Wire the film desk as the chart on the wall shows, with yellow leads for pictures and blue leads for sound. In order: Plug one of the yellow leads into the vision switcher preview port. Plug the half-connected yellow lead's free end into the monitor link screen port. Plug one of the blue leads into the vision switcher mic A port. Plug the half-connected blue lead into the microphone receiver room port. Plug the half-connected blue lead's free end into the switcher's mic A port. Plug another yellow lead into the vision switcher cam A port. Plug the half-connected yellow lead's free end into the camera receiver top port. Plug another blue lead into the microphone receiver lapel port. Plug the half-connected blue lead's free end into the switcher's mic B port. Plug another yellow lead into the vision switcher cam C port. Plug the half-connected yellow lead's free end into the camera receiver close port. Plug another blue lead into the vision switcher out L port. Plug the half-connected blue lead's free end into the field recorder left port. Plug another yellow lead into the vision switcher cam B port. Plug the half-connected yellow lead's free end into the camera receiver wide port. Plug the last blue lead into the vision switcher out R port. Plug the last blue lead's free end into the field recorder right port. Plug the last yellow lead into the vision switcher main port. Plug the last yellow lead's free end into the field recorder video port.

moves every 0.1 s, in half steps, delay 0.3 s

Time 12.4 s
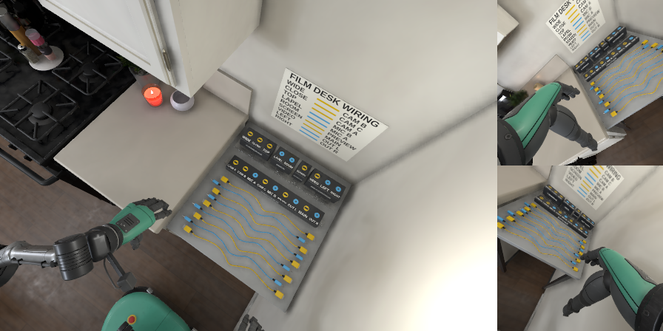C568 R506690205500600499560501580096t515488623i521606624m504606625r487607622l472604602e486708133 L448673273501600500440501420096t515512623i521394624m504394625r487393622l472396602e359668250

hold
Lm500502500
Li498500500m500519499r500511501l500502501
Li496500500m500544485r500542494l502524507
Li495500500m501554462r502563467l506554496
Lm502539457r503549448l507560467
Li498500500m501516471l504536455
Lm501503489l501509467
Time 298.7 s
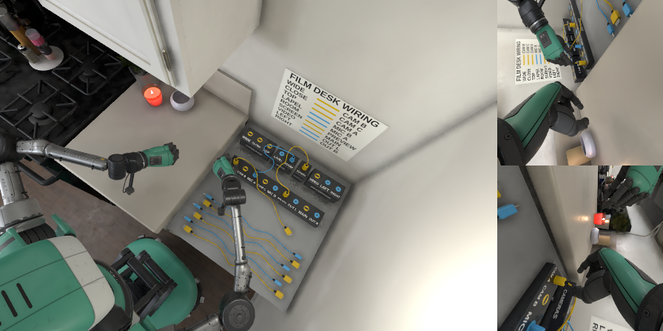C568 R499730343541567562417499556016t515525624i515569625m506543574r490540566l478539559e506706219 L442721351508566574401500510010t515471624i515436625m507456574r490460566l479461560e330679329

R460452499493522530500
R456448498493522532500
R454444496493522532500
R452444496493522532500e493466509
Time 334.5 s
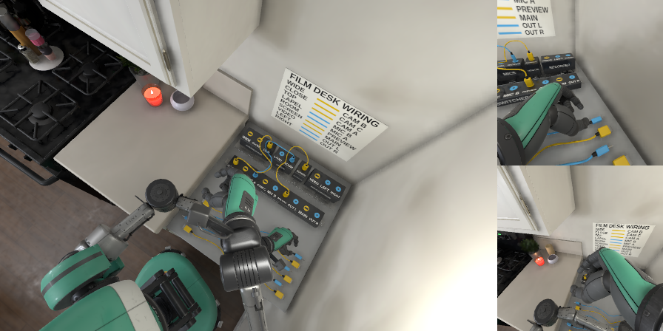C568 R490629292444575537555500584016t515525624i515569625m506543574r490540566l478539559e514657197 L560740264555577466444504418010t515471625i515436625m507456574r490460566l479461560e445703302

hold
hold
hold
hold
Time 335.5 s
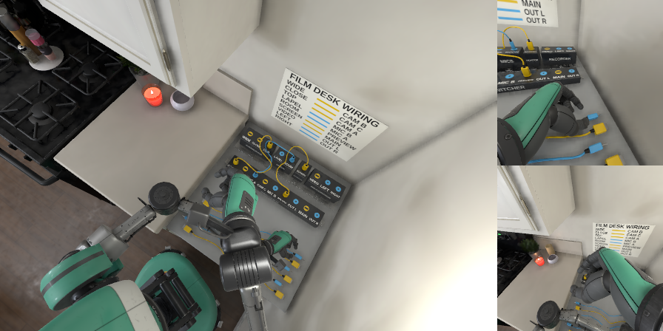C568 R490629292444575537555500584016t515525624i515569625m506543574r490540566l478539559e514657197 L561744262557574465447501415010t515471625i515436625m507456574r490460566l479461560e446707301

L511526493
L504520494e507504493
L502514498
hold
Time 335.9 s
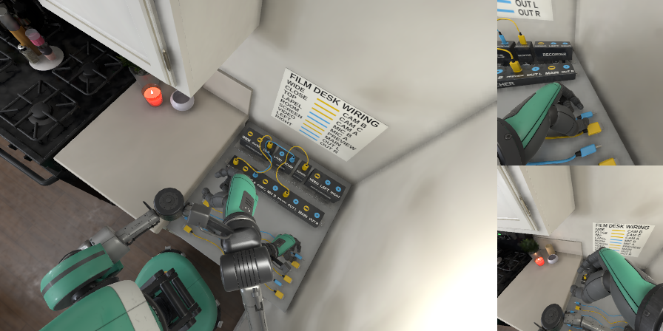C568 R490629292444575537555500584016t515525624i515569625m506543574r490540566l478539559e514657197 L565749259556574464447499415010t515471625i515436625m507456574r490460566l479461560e450710297

hold
Lt499497500i500502500
Lt499494500i500504500
hold
Lt499494499i500505500
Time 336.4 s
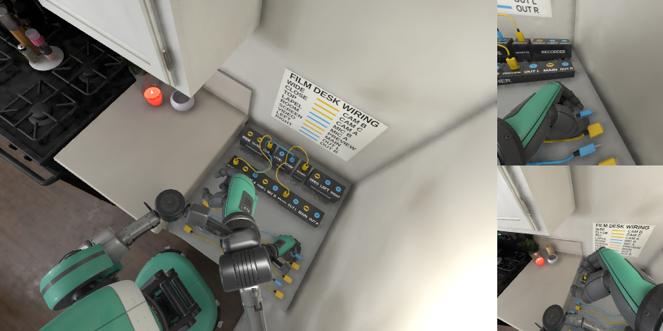C568 R490629292444575537555500584016t515525624i515569625m506543574r490540566l478539559e514657197 L566751259557574464447499415010t516471625i515436625m507456574r490460566l479461560e450710296

Lt499494499i501505500
Lt499495500i501505500
L500504498t500490496i502511496m500500499r500500498l500500499
Lt502478491i504522490m500500497r500500497l501500497
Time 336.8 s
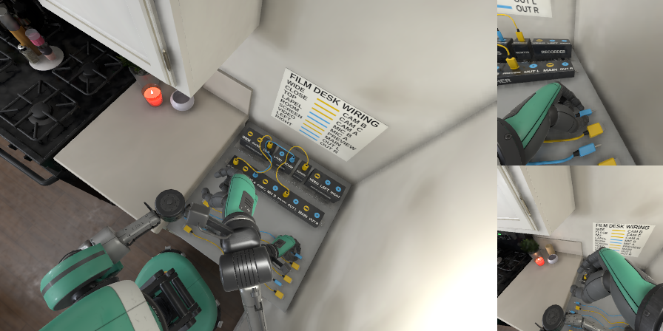C568 R490629292444575537555500584016t515525624i515569625m506543574r490540566l478539559e514657197 L566751259557574464447499415003t516466625i516439626m507456574r490460566l479461560e450710296

Lt503469485i506530484
L500496500m500500497r500500497l501499497
L500488502i500529484m500500497r500500497
L500480502t504472487i504526487m500500497r500500497l500500498
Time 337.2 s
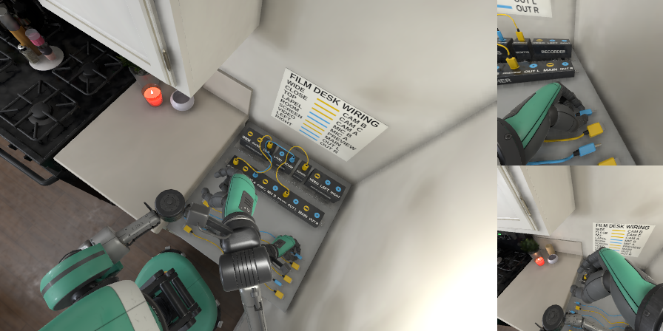C568 R490629292444575537555500584016t515525624i515569625m506543574r490540566l478539559e514657197 L566751259557574464447499415000t516463624i519442626m507456573r490460565l479461558e450710295

L500474500t504480492i503518492m500500497r500500497l500500498
L500476498t504486495i502513495m500500497l500500498
L500482498m500500497r500499497l500499498
L500488500m500500497l500499498
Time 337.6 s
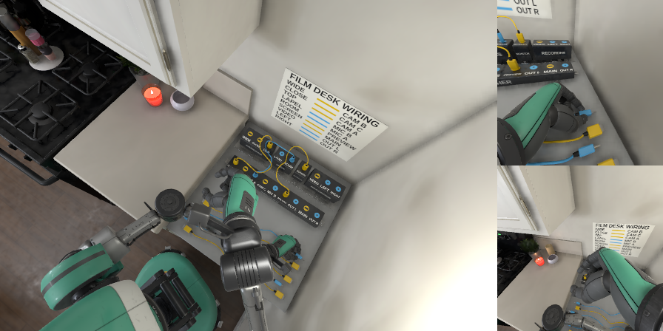C568 R490629292444574537555500584016t515525624i515569625m506543574r490540566l478539559e514657197 L566749259557574464447499415000t515463624i516443625m507456569r491460561l479460555e450709296

Lm500500497l500499498
Lt501486495r499499498
Lm500499498l500499499
L500498500502500500500
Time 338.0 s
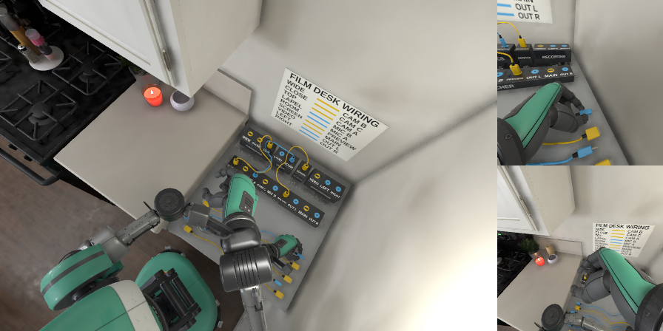C568 R490629292444574537555500584016t515525624i515569625m506543574r490540566l478539559e514657197 L566746259556574464447499415000t517463624i516441625m507456565r491459558l479459552e450708296

L500488504506504502500r500498499
L499474510514508505500
L498456524521514508500e497458508
L497444536527518510500e493448509
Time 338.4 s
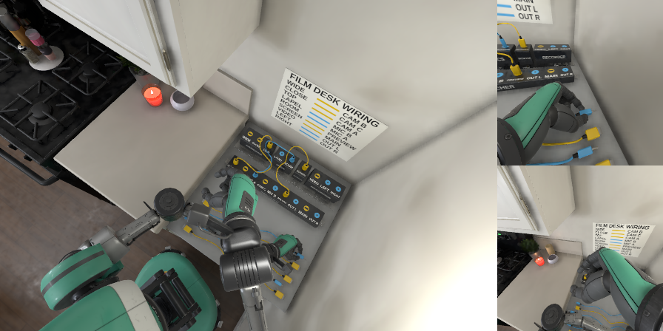C568 R490629292444575537555500584016t515525624i515569625m506543574r490540566l478539559e514657197 L566745259556575464447500415000t517463624i516441625m507455563r490458556l478458551e450708296

L496438550531520511500t502485494i502516494e489448511
L495438560533520511500t502486495i502514495e485452513
L492444568531520511500e483458515
L492448572531520511500
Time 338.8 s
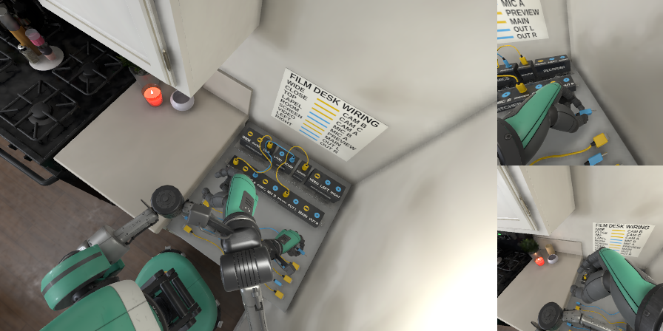C568 R490629292444574537555500584016t515525624i515569625m506543574r490540566l478539559e514657197 L565738264549582471439508421000t517463624i516441625m507455563r490457556l478458551e450700297

L492452576531520511500
L491460578531520511500t502485495i502516494
L491464578533520511500t502486496i502514495
L491468580533520511500t502483494i503517493
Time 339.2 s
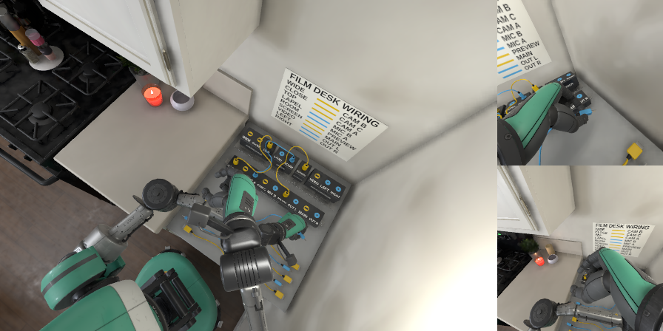C568 R490629292444574537555500584016t515525624i515569625m506543574r490540566l478539559e514657197 L564727276540590482429518432000t517463624i516442625m507455563r490457556l478458551e446691300

L491472582533522511500t502479492i503520492
L489476583531520513500t502477490i503523490e485484507
L489480583531520511500t503474488i505526488e492484505
L489482581533520511500t503471486i506529485
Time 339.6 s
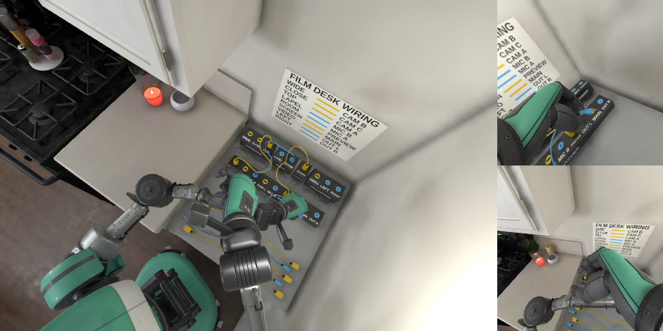C568 R490629292444574537555500584016t515525624i515569625m506543574r490540566l478539559e514657197 L561718295530595502417527451000t517463624i517442625m507455563r490457556l478458551e443687302

L489488583533520511500t503471486i505531484
L489492585533520511500
L489496585531520511500
L489500583531520511500
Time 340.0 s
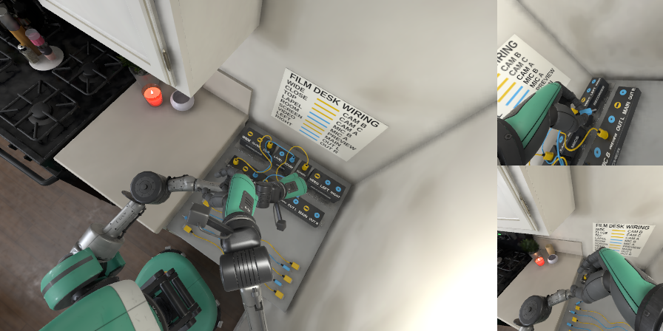C568 R490629292444574537555500584016t515525624i515569625m506543574r490540566l478539559e514657197 L559714313523595520409528471000t517462624i516442625m507455562r490457556l478458551e441685303

L489504581533522511500
L489510577533522511500
L490516569533520511500
L491520561533520511500
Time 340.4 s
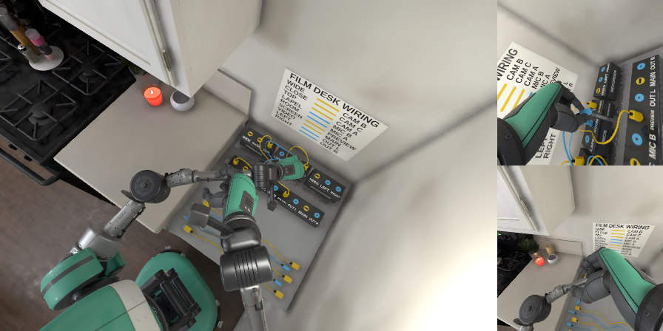C568 R490629292444575537555500584016t515525624i515569625m506543574r490540566l478539559e514657197 L556713332520590538404525491000t517462624i516442625m507455562r490457556l478458551e440686304

L492524551533520511500t502474488i505527487
L492530544531520511500t501482493i504520492
L495530534529520510500t501486495i503516494
L496530526527516510500t500487495i500515494e498510504
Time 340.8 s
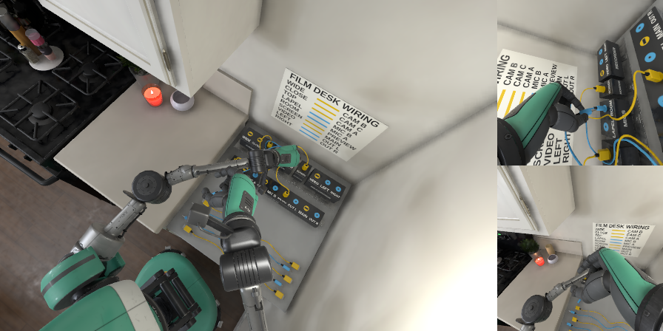C568 R490629292444575537555500584016t515525624i515569625m506543574r490540566l478539559e514657197 L554716348520581556402517511000t517462624i516442625m507455562r490457556l478458551e440689305

L497528516519512508500t500486495e496506504
L497524510512508503500
L498518506
L498512502
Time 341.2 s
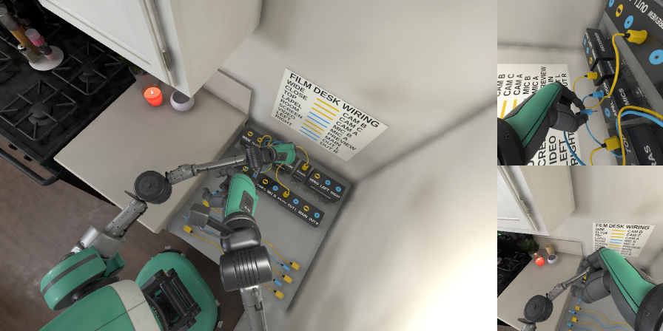C568 R490629292444575537555500584016t515525624i515569625m506543574r490540566l478539559e514657197 L553722356522569569404505526000t517463624i517441625m507455562r490457556l478458551e440693306

L500506500
hold
hold
hold
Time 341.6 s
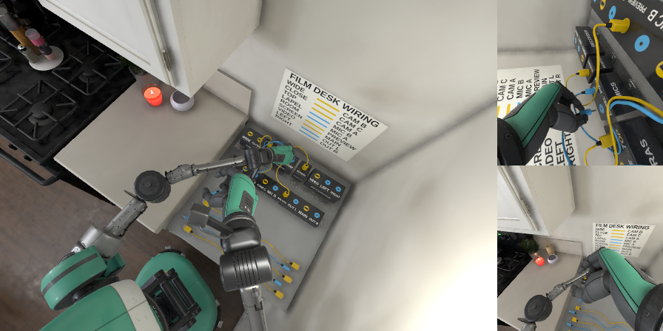C568 R490629292444575537555500584016t515525624i515569625m506543574r490540566l478539559e514657197 L552726358524565572405502530000t516463624i516442625m507455562r490457556l478458551e439694307

hold
L500506498
L500512498502500502500
L500512498
L500506500
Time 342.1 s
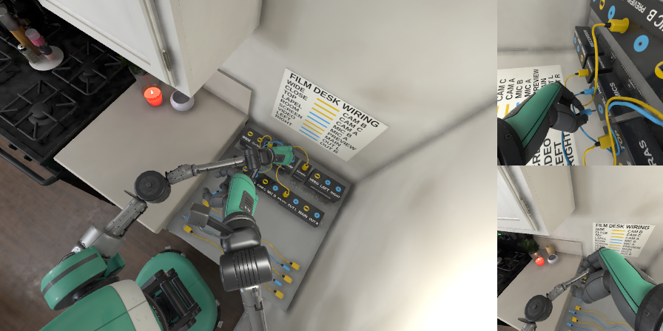C568 R490629292444575537555500584016t515525624i515569625m506543574r490540566l478539559e514657197 L553726358524565572405502530000t516463624i516442625m507455562r490457556l478458551e439695307

L500504500
L498504500
L498504498
L498506500
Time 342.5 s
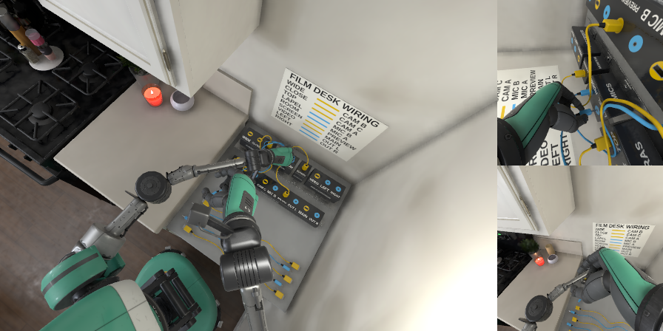C568 R490629292444574537555500584016t515525624i515569625m506543574r490540566l478539559e514657197 L553729358523565572405501530000t516463624i516442625m507455562r490457556l478458551e439695306

L498506500
L498506500
hold
Lt501484494i503517494
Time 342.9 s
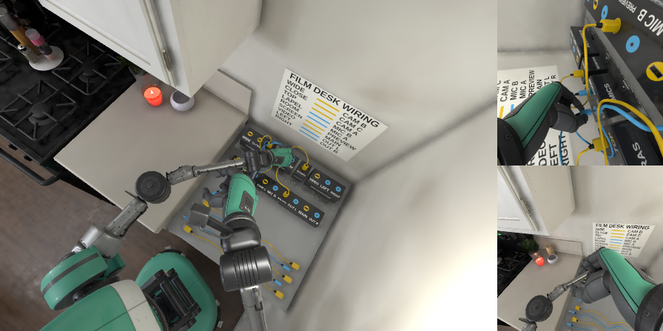C568 R490629292444575537555500584016t515525624i515569625m506543574r490540566l478539559e514657197 L553730358523565572405501530000t516463624i516442625m507455562r490457556l478458551e439696307

Lt502480492i504520492
Lt502477491i504523490
Lt503475489i504526488
Lt503473487i502529485
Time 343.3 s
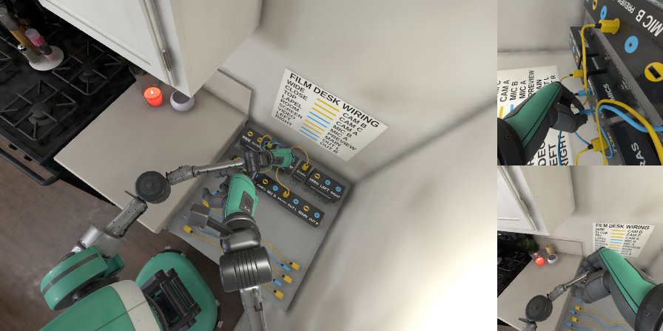C568 R490629292444575537555500584016t515525624i515569625m506543574r490540566l478539559e514657197 L552730358523565572405501530000t516463624i516442625m507455562r490457556l478458551e439696307

L498504504t504470485i504532483
L498506504
L498510506
L498514506t505471486i506531484
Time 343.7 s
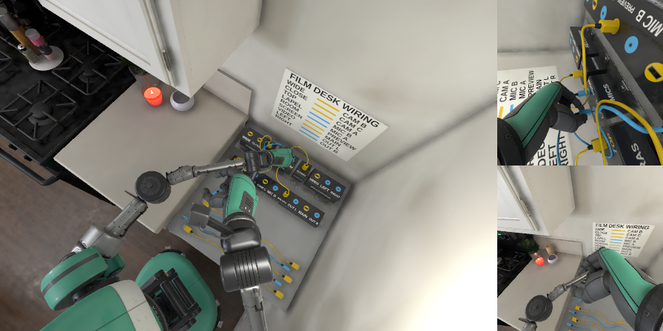C568 R490629292444574537555500584016t515525624i515569625m506543574r490540566l478539559e514657197 L553730358523565572405501530000t515462624i516441625m507455562r490457556l478458551e439696307

L496516506
L496516506
hold
hold
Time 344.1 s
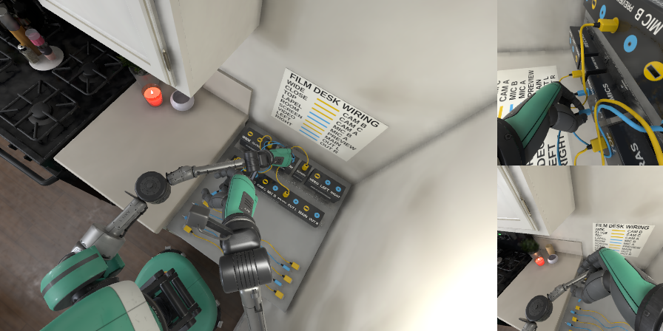C568 R490629291444574537555500584016t515525624i515569625m506543574r490540566l478539559e514657197 L552731358524565572405501530000t515462624i516441625m507455562r490457556l478458551e439697307

hold
hold
L498508504
L498504502t503477490i504524489
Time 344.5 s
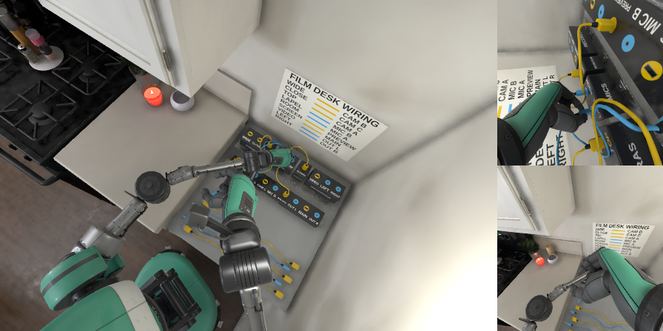C568 R490629291444574537555500584016t515525624i515569625m506543574r490540566l478539559e514657197 L552731358524565572405501530000t516462624i516441625m507455562r490457556l478458551e438697307

L500502502t501492497i501509497
L500500500t500501500i499500500
L500494500i499499500
L502486502498500500500t500501500i500499500
L504480502496500500500t500502500i500498500
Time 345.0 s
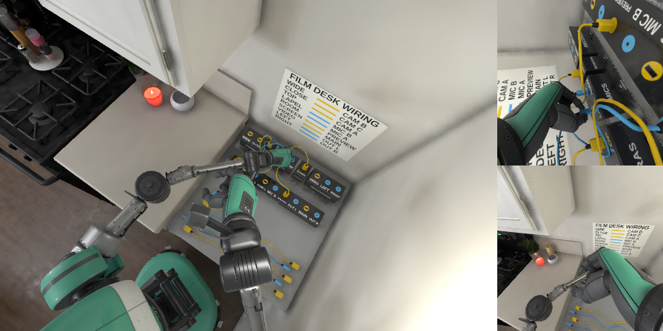C568 R490629292444574537555500584016t515525624i515569625m506543574r490540566l478539559e514657197 L552731358523565572405501530000t516462624i517441626m507455562r490457556l478458551e438697307

L502480500t499503499i499497499
L502482500498500502500
L502484500t500503500i499500500m500500502r500501502l500501501
Lt500502501i500501500m500503504r500504503l501503503
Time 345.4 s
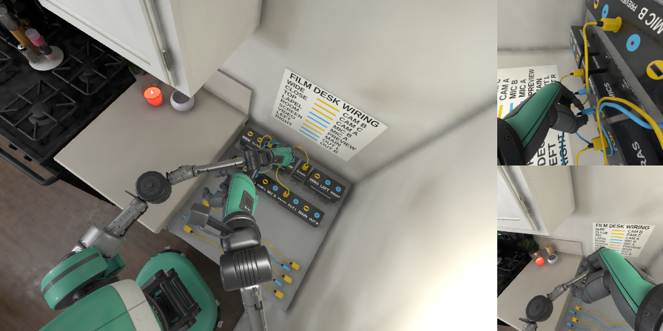C568 R490629292444575537555500584016t515525624i515569625m506543574r490540566l478539559e514657197 L552729358523566571404501530003t516465624i516438626m507455562r490457556l478458551e439696306

L500496500m500501507r500501505l500501504
Lt499501501m500500504r500501504l500501503
Lm500500503r500499505l500499504
Lm499499504l501501504
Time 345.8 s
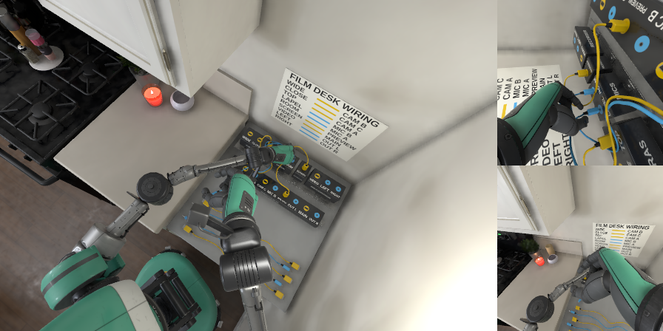C568 R490629292444575537555500584016t515525624i515569625m506543574r490540566l478539559e514657197 L553727358522567571405501530007t516468624i515437625m507456564r490459557l478460552e441695305

Lr500500503l501501504
Lm500499503
L500502500m500500502r500501501
L500504500t500496499i500502500m500500502r500501501
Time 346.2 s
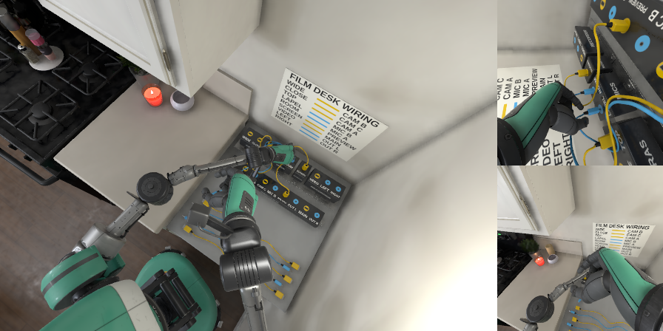C568 R490629292444575537555500584016t515525624i515569625m506543574r490540566l478539559e514657197 L553726358522567571405501530007t515469625i515437625m507457570r490459563l478460557e441695305

L498504500t500493499i500504500
Lt500494500m500500501
Li500504500
Lt500496500i500504500
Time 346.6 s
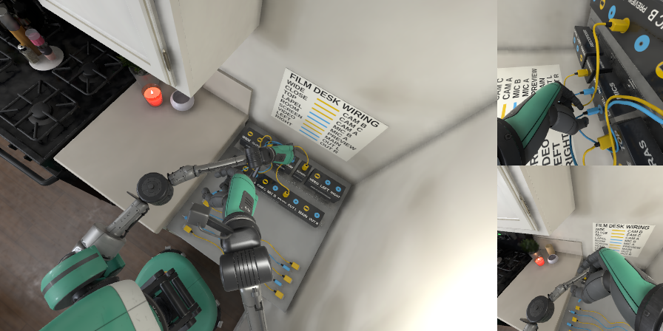C568 R490629292444575537555500584016t515525624i515569625m506543574r490540566l478539559e514657197 L553727358523567571405501530006t515468625i515438625m506456573r490460565l479461560e441695305

Lt500495500i500504500
Lt500495500i500505500
Lt501496499i501504499
Lt502490497i502511497m500500498r500499499l500500498
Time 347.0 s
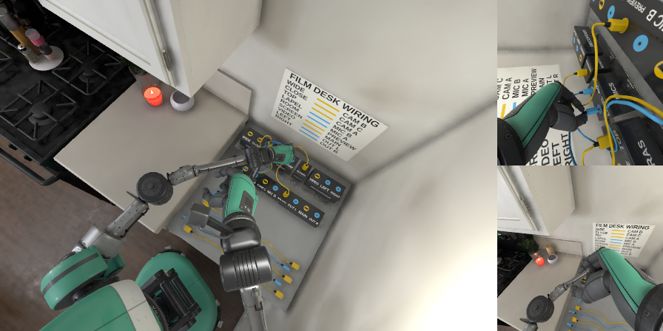C568 R490629292444575537555500584016t515525624i515569625m506543574r490540566l478539559e514657197 L553727358523567571405501530000t515462625i516442625m506456574r490460566l479461560e440696306

Lt502484494i503516494m500500497r500500497
Lt502483494i503517494m500500497l501500497
Lm500500497r500500497
Lm500500497r500500497l501499497
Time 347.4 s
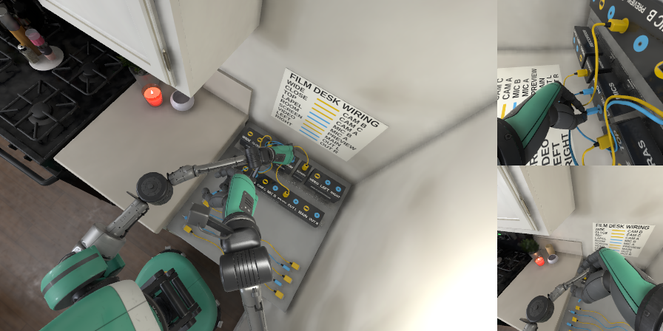C568 R490629292444574537555500584016t515525624i515569625m506543574r490540566l478539559e514657197 L553727358523567571405501530000t515461625i516444626m506456574r490460565l479461559e440695306

L500504502m500500497r500500497
L500508502m500500497r500500497l500500498
L500512502m500500497r500500497l500500498
L498516502
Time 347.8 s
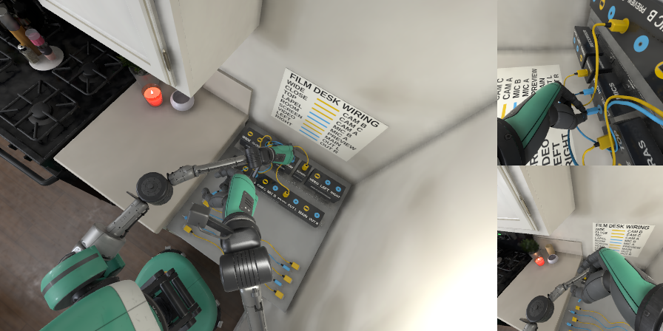C568 R490629292444574537555500584016t515525624i515569625m506543574r490540566l478539559e514657197 L553727358523567571405501530000t515460625i517444626m506456570r490460562l479461556e440695306

L496520504m500500497r499499498l500499498
L496522506
L496526506
L495530508m500499498r500499499l500499499
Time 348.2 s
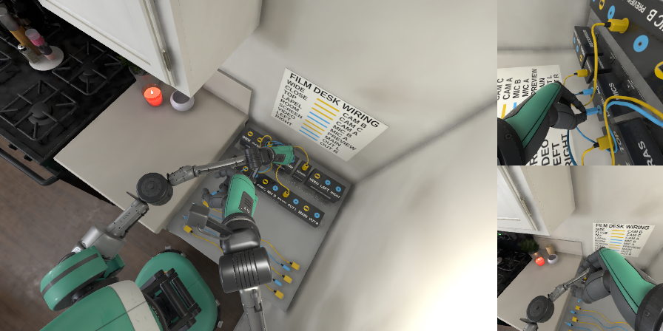C568 R490629291444574537555500584016t515525624i515569625m506543574r490540566l478539559e514657197 L553727358523567571405501530000t513460625i517444626m506456566r491460558l479460553e440696306

L493532509
L493534511
L495534510r500498499
L499528506
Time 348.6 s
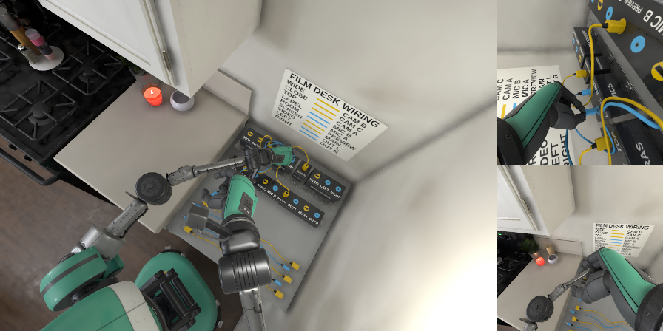C568 R490628291444574537555500584016t515525624i515569625m506543574r490540566l478539559e514657197 L553728358524566571405502530000t512459624i517444626m506456563r490459557l478459552e440697306

L497530508
hold
L495528510
hold
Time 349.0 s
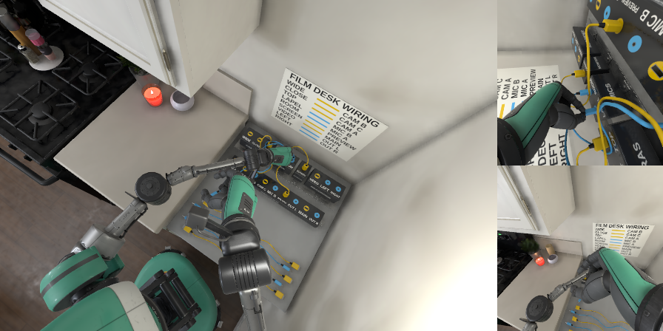C568 R490629291444574537555500584016t515525624i515569625m506543574r490540566l478539559e514657197 L552729358524566571405503530000t512459624i517444626m506455562r490457556l478459551e439697307

hold
hold
hold
L498518506
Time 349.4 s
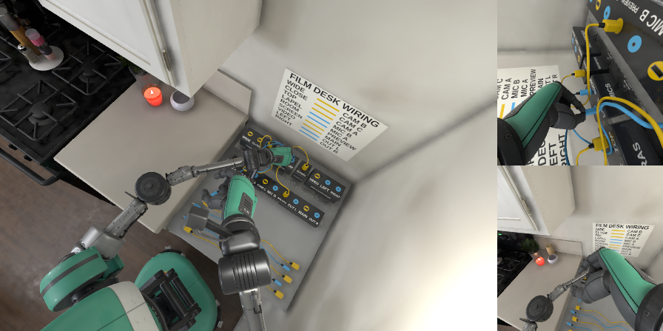C568 R490628291444574537555500584016t515525624i515569625m506543574r490540566l478539559e514657197 L552729358524566571405503530000t512459624i517444626m506455562r490457556l478459551e439697307

L498508504
L500500502e502488496
L500494500
hold
L498500500
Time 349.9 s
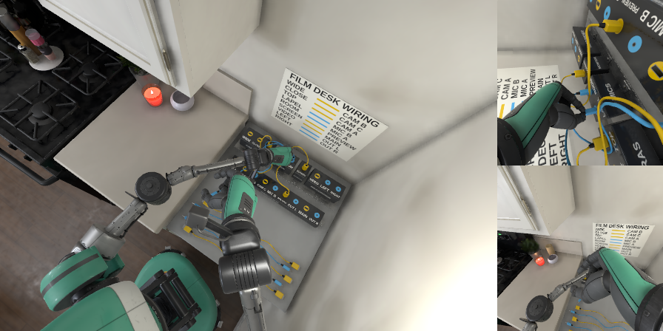C568 R490629291444574537555500584016t515525624i515569625m506543574r490540566l478539559e514657197 L552729358524567571405502530000t512459624i517444626m506455562r490457556l478459551e439697307

Lt503491496i501511495m500501503r500501502l500500501
Lt502502499i499500498m500502507r500502506l501502506
Lt501510500i498492499m500500508r500501506l501502505
Lt501512500i498492499m500500508r500501507l500501506
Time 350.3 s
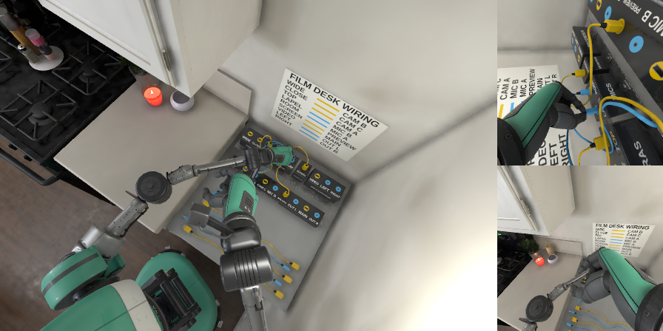C568 R490629292444574537555500584016t515525624i515569625m506543574r490540566l478539559e514657197 L552729358523567571405501530000t513459625i518444626m506455562r490457556l478459551e440695306

Li498492500r500501505
L500500498t500504500i499497500l500500502
Lm500500501l501500501
L500500496
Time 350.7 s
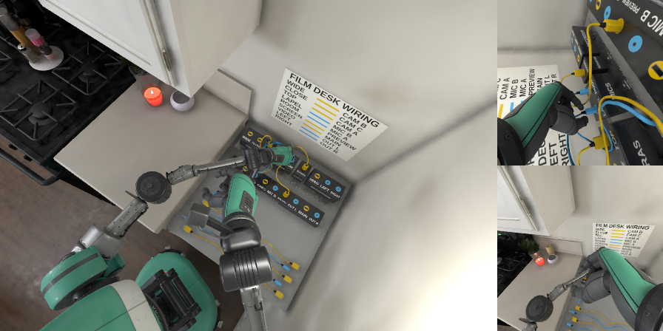C568 R490629292444575537555500584016t515525624i515569625m506543574r490540566l478539559e514657197 L552729358522567571404501530007t515469624i516437625m507456572r490459564l478461558e439695306

L497494488t500499500
L492484477
L488476471
L489474469500500502500
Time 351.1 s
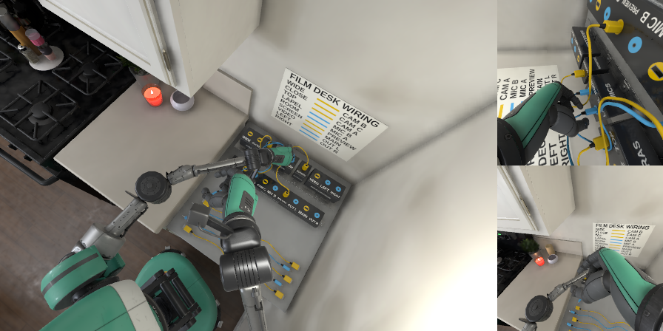C568 R490629292444574537555500584016t515525624i515569625m506543574r490540566l478539559e514657197 L552729358522567571404501530011t515471624i515435625m507456574r490460566l479461559e439695306

L492472473
L494476481
L497486490
L498496496
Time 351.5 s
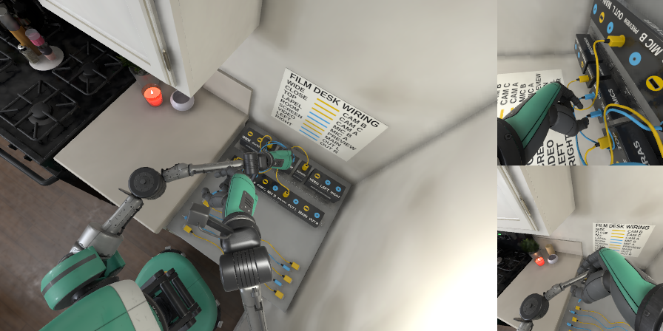C568 R490629292444574537555500584016t515525624i515569625m506543574r490540566l478539559e514657197 L551725352523567571405501530010t515471624i515435625m507456574r490460566l479461559e435692309

hold
hold
L491490485
L481482466
L468472445
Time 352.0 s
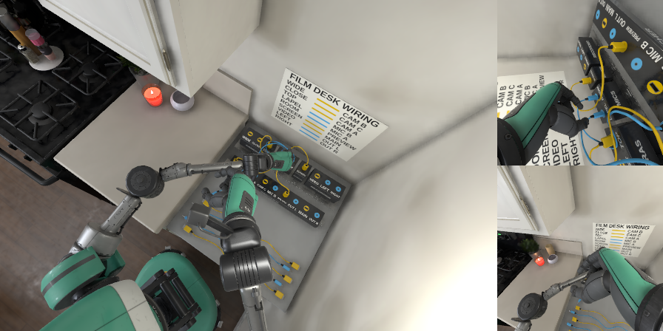C568 R490629292444574537555500584016t515525624i515569625m506543574r490540566l478539559e514657197 L550721350522567571405500530010t515471624i515435625m507456574r490460566l479461559e434690309

L460470426e456470516
L455474416e453468514
L451482412
L451488410
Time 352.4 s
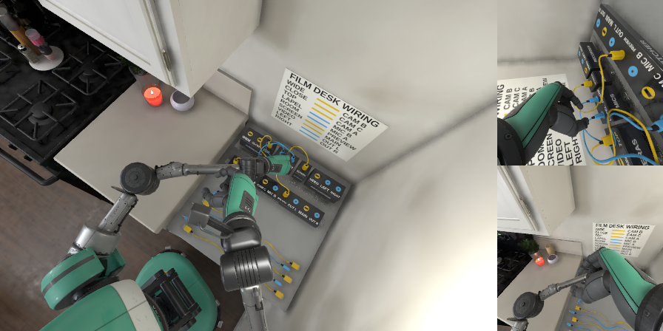C568 R490629292444574537555500584016t515525624i515569625m506543574r490540566l478539559e514657197 L546718343522567571405500530010t515470624i515435625m507456574r490460566l479461559e429688311

L452494408
L451500410e480488504
L451504410e484484501
L451512410e490488501
